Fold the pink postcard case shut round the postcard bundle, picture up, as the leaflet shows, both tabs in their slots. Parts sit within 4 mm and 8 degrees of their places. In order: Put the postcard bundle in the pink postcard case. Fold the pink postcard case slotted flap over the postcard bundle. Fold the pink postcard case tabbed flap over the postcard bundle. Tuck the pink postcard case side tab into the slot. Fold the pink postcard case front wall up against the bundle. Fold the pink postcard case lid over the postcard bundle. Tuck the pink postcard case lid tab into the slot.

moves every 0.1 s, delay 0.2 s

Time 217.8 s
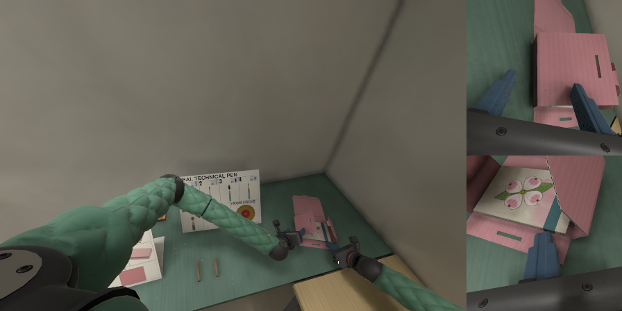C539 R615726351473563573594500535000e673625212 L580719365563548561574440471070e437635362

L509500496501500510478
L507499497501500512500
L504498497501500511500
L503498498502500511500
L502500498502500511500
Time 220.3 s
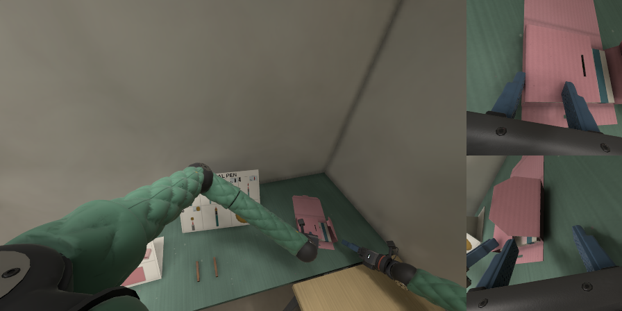C539 R634718350458548577579561506069e682602218 L588720362535567565593483468048e464624366

R476499502e494514506
R474498500e493515504
R477499501e493514505
R481500502500500499490e494513506
R484500501500500495500e494515500
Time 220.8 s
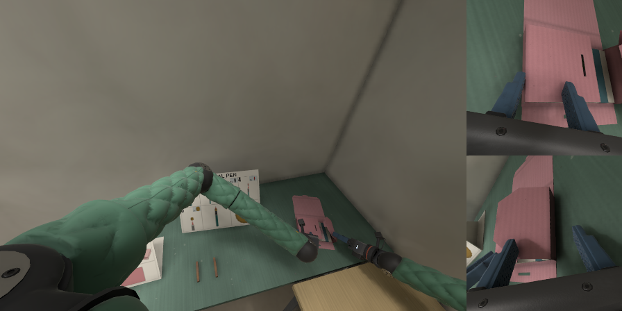C540 R626718357457548576579561506069e680607225 L588720362535567565593483468048e464624366

R487500500499500490478
R491498498499500490500
R494496497499500492500
R493496498499500491500
R491498500499500489500
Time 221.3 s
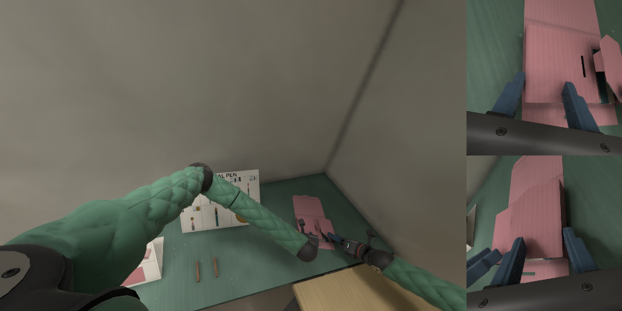C540 R620718357463554576586551505047e677615219 L588720362535567565593483468048e464624366

R493499500499501492500
hold
hold
hold
hold
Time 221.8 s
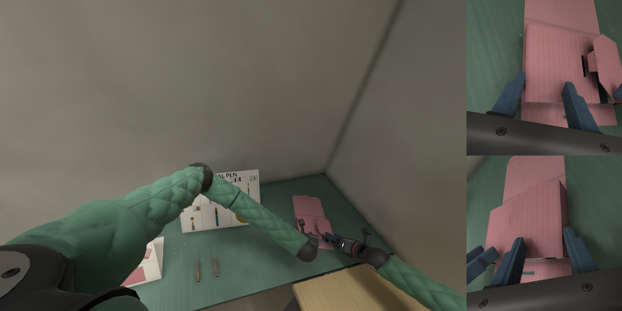C539 R619718358471560575592540504047e673623213 L588720362535567565593483468048e464624366

hold
hold
R497499499
R497499499500500499500
R496499499500499496500
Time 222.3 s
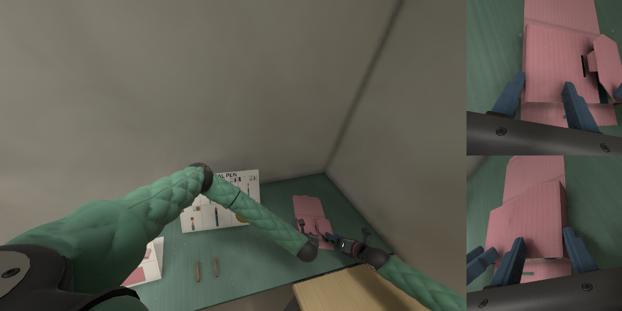C540 R619718358471560575591540504047e673623213 L588720362535567565593483468048e464624366

R496500499499499493500e494510501
R497500499499500491500e492513500
R497501499499501491500
R497500500499500491500
R497500500498500490500
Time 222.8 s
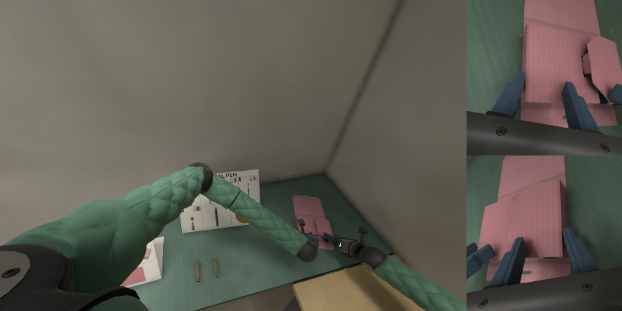C540 R618718358477563574595531504047e671627211 L588720362535567565593483468048e464624366

R497500500498500490500
R497501499499500491500
R498500499500500494500
R498498499500500498500
R501496499500500502500 L497496500
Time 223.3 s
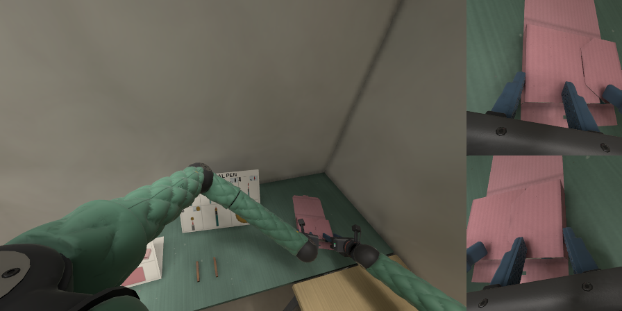C540 R617719358487568572599515503047e668631211 L588720362535567565593483468048e464624366

R503492499501500503500 L496493500
R503484498 L496485500
R500479498499501502500 L497479501500501500490
R496485496496505505500e503496503 L497483512502507501500
R492494492492510508496 L497492523504513503480
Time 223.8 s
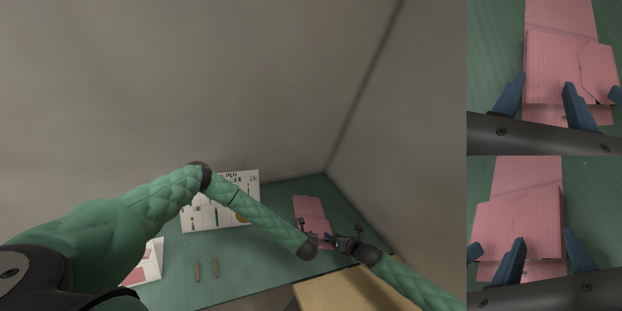C540 R618716357486567573599517503047e669629210 L587717362535567565593483468048e463623367

R489500490490513510500 L497496529506517504500
R490499491490513511494 L498497529506518505490
R489501490490513511500 L498497529505518505500e498473512
R490500490490512510500 L498497527504518504492e499474511
R489500490490513510500 L498497525504518503500
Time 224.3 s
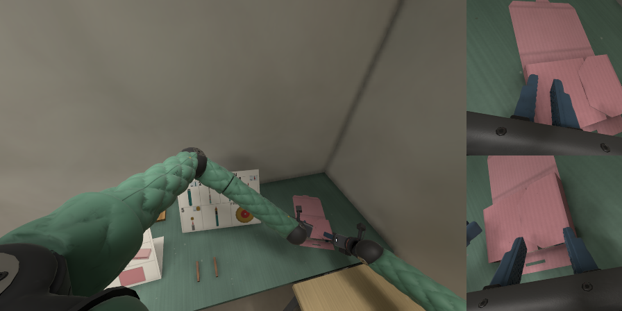C540 R615713354487575565593532481047e670629209 L587713375546565560583492445018e459612373

R488499490490513510496 L499498520504518503500
R488500490490512511500 L501499513502518502500
R489500491490512510500 L503500507501519500500
R489500492490513510500 L503502503500519500500
R489500494490513510496 L503502502500519500497
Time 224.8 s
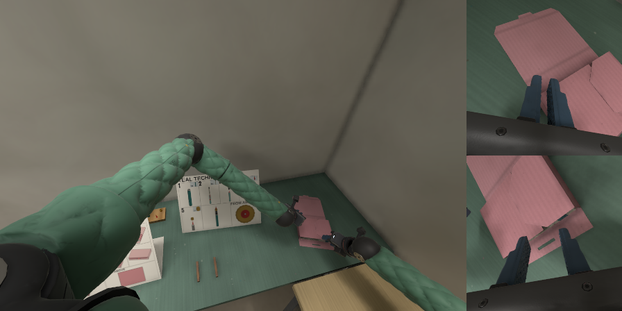C540 R610714349485583553578543454037e668631209 L587713385561564546560500420010e456600378

R490501496490512511500 L503501502500519500500
R489502498490512511500 L503502502499519500491
R489502498490513510500 L503501502499519500500
R490501498490513510496 L502503503500518501500
R490501498490512510500 L502515506499512504500
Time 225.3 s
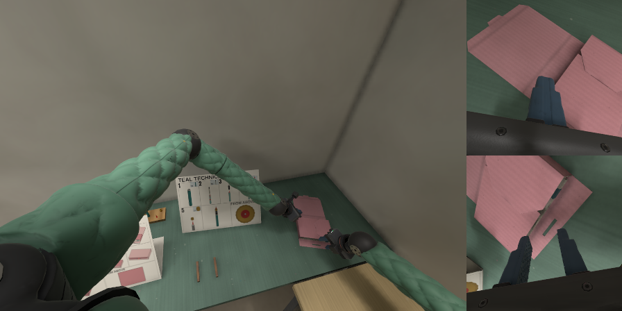C540 R604715347480589541555545430033e666635211 L590714387573564522529500404000e454596380

R489501498490512510500 L503526508498506508500
R489501498490512510500 L503519506499502506500
R490501498490513511496e489513508 L501506503500500503500
R488500499490513511500
R487500498490513511500
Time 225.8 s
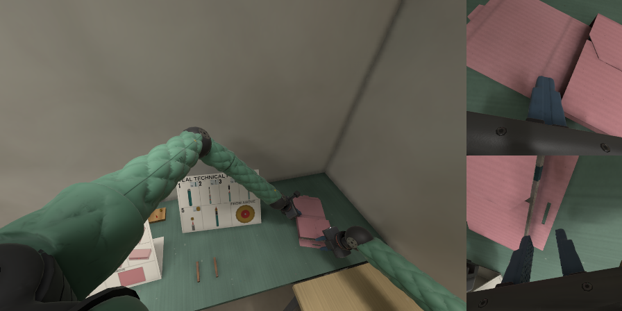C540 R599717346471591531529539413025e662639214 L591723390570570510514500401000e463594379

R489500499490512510500
R489501499490512510495
R489500499490513510500
R489502500491512510500
R482512505492510508500
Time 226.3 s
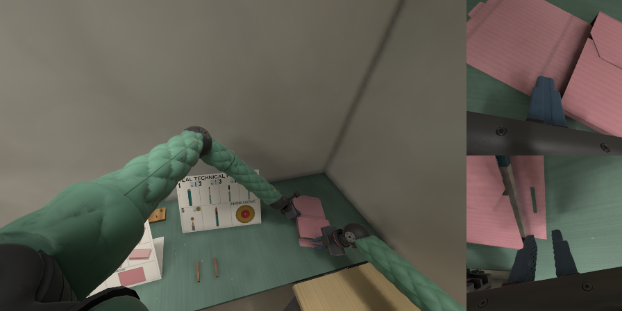C540 R594718346459589522501525403020e659644216 L591723390570571510515500401000e464593379

R477519511495507506500
R483514509497504503500
hold
hold
hold
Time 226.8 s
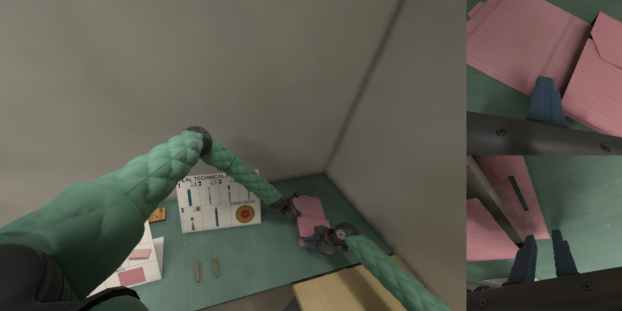C540 R586724349452586519485513402020e652651220 L591723389570571510515500401000e464593379

hold
hold
L498498500
hold
hold
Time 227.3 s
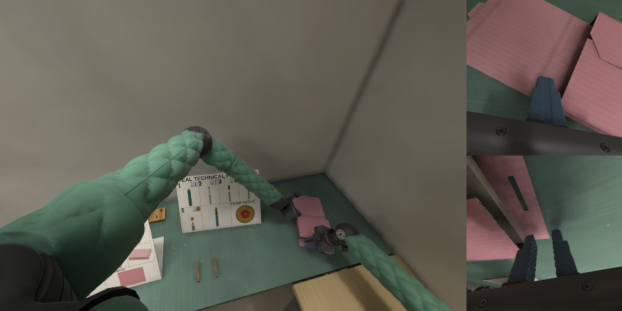C540 R586724349452586519485514402020e651651220 L591723390570571510515500401000e464593379

hold
R498502499502499500494 L498504500
R498506499503499499500 L497510500
R498508499 L497515499500499500500
R499505501501500500500 L498514499
R499503505 L498512499
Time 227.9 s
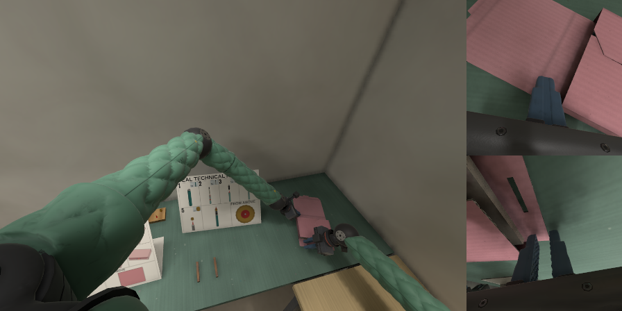C540 R586726349452586520486516402014e651652220 L591725390570571510515500401000e464595378

R500504508
R500507509
R500510507
hold
hold
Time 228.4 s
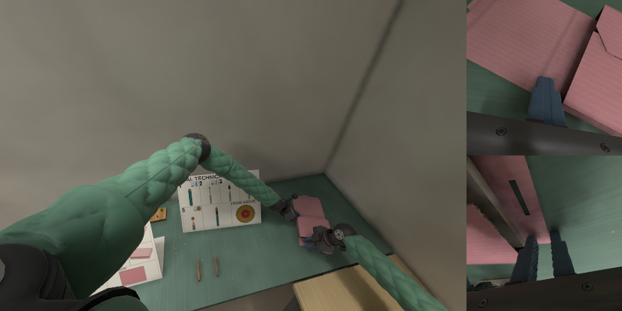C539 R587727352452585520487515402017e651653224 L592727392571569512516500401000e463599380

R500507506
R500503505
R500500505
R500497505
R499494504506501498500
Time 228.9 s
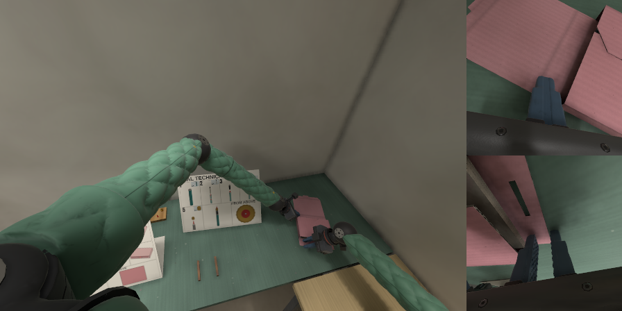C539 R588727352451585518487513402016e651653225 L592726393571569512516500401000e464600380

R499491504508500498500
R499490503510500498500
R500492500511500498500
R499494499508500499500
R499496500
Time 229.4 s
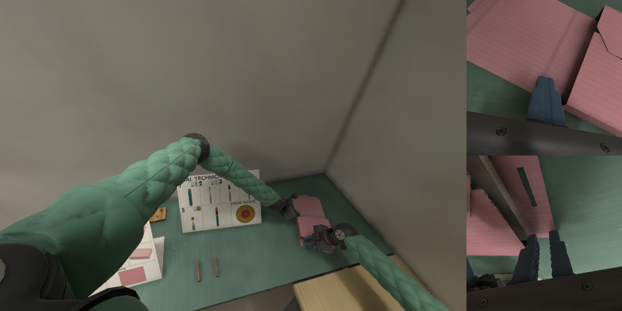C539 R587724352453585526487522403014e652652221 L591726392571569512516500401000e462599378

hold
hold
R500499496495500501494
R501499491489499501485
R501500488487499501500
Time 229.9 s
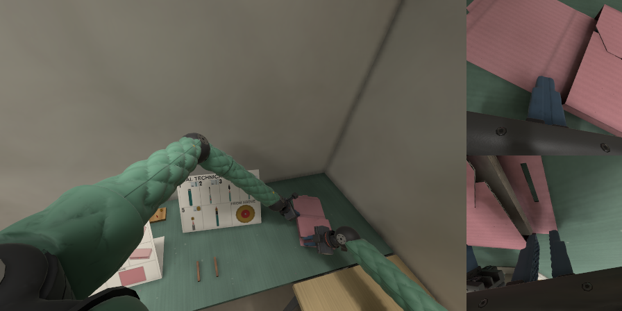C539 R587723352454583531487528405014e652652218 L591726392571569512516500401000e462599379

R500501488486499502500
R499503488486499502500
R498504489487500501500
R498506494492500501500
R499506499
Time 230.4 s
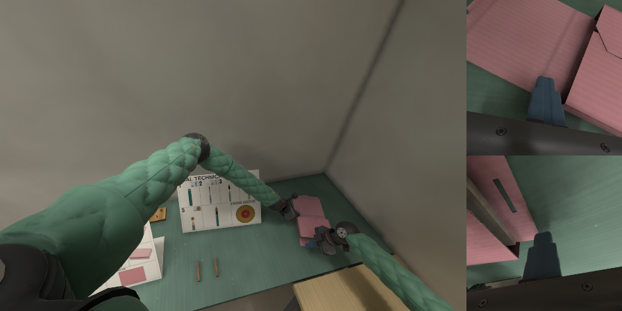C539 R588724347451586512488507401000e653650223 L591726392571569512516500401000e462599379

R499506500
R500505501
R500503504
R501503508500500499500
R501507509
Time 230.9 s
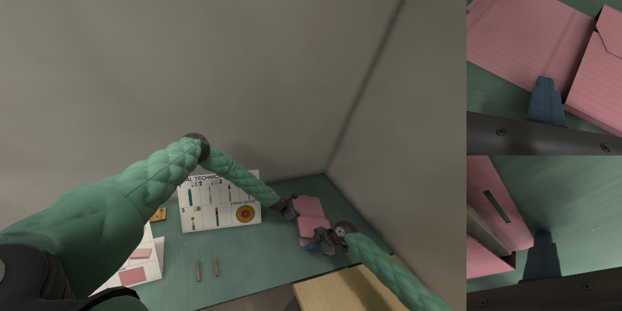C539 R587727346450586506488500401000e652651225 L591726392571569512516500401000e463599379

R500510507
R499511506
R499510506
R499506505503501499500
R499502505505501499500
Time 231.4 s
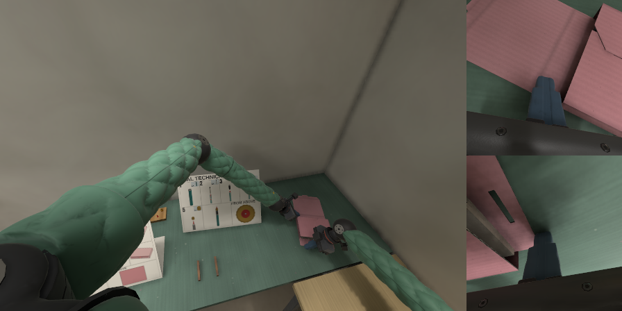C539 R588727349450586504489498401000e652652229 L592727393571569512516500401000e464600380

R499499505510501498500
R499496505515501497500
R499492505516500498500
R499490506513500498500
R498494501507500499500
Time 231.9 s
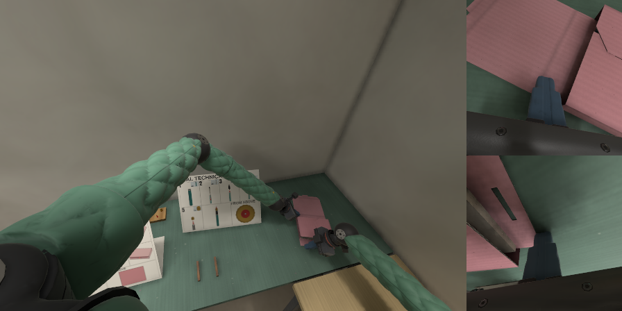C539 R588726348452586516488512401000e652651223 L591726392571569512516500401000e463599379

R498496500
hold
hold
hold
hold
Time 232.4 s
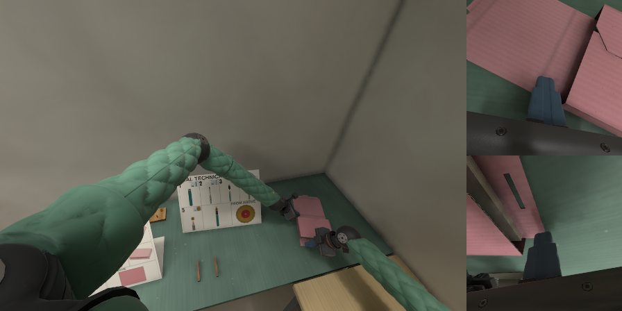C539 R588724349452585524488521403000e653651219 L591726391571569512516500401000e462599379

R495498500498496500510
R490497501495491500513
R487497502494489500500
R486498502493489500505
R487502503493490499500
R487506503493491499500
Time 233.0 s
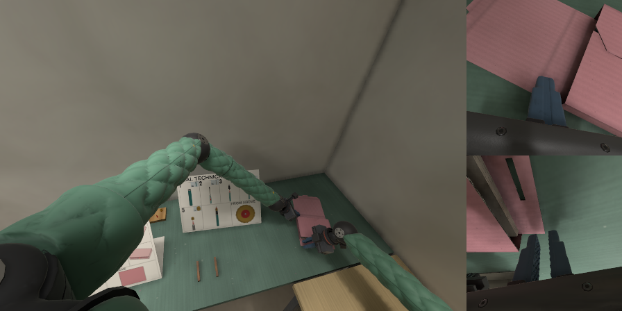C539 R585724349450586514498515401013e652651225 L591726392571569512516500401000e462599379

R491508502
R497507501498498500500
R500505500
hold
hold
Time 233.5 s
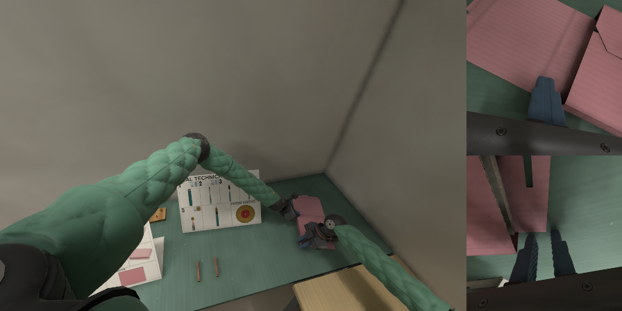C539 R580727350450586500511506401018e649652234 L591726391571569512516500401000e463599378

hold
R499502502501500500495
R500503504502500500500
R500503505
R500504506
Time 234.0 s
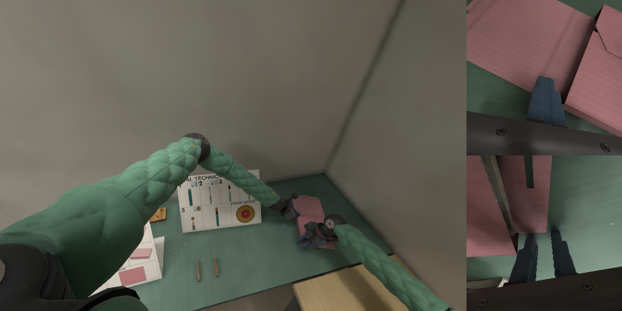C539 R580727351449586500511506401019e649652235 L592726392571569512516500401000e463599379

R500509506503501499500
R500515505505501500500
R500516504
R500515504
R500509503505501498500
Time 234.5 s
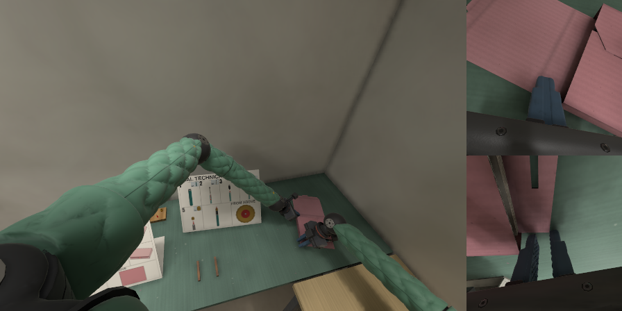C539 R581727353449586501511507401015e649653236 L592727392571569512516500401000e463600379

R500503503508501499500
R500498503510501499500
R500494503511500500500
R500490504513500500500
R500488505514501500500
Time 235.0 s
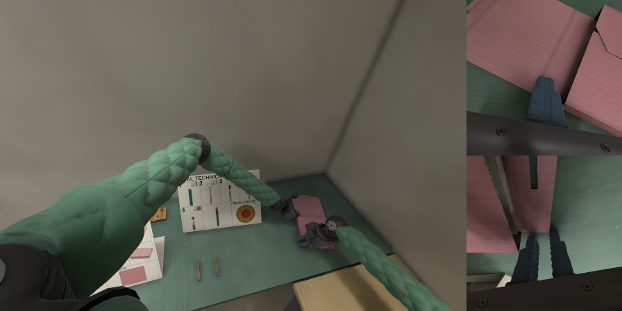C539 R581727352448585506510514401015e650653233 L592726392571569512516500401000e463599379

R500490505510501500500
hold
hold
hold
hold
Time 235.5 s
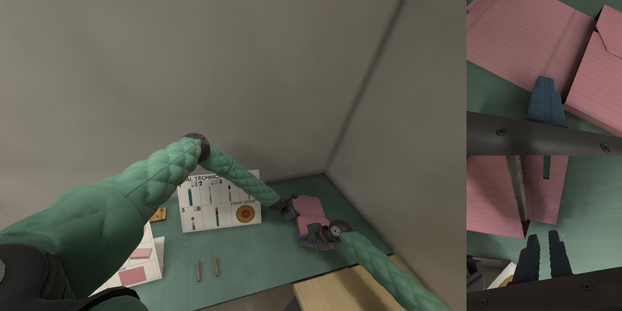C539 R581723353448583519510529405013e651652226 L591726392571569512516500401000e462599379

hold
hold
hold
R499500500
hold
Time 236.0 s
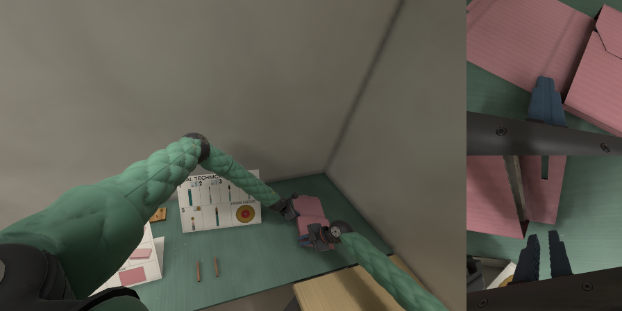C539 R581723353448583520510529405013e651652225 L591726391571569512516500401000e462599379

hold
hold
R499502493493500499500
R498505488485500498500
R498507492483500498500
R498507499485500498500
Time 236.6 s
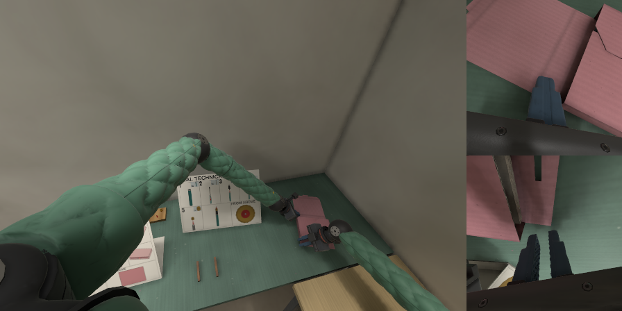C539 R581724351448584514510523403013e651652226 L591726391571569512516500401000e463599379

R499506501
R499504501497500499500
R501503503
R501503507
R501503507
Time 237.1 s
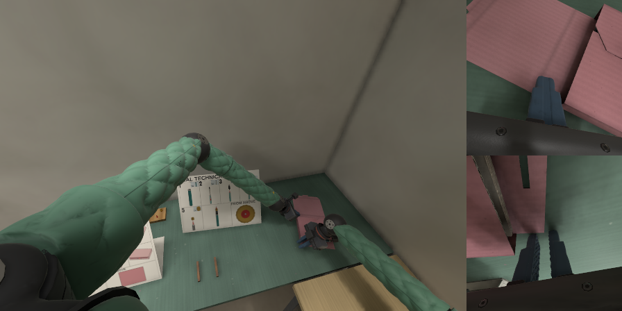C539 R580727350450586499510505401013e649652234 L591726391571569512516500401000e463599379

hold
R500503504
hold
R500504503
R500509503504500500500
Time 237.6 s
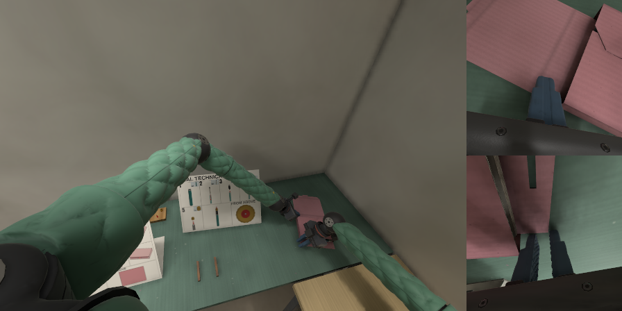C539 R581727352450586498510503401014e648653237 L592726392571569512516500401000e463599379

R500514503505500500500
R500515502
hold
hold
R500508503
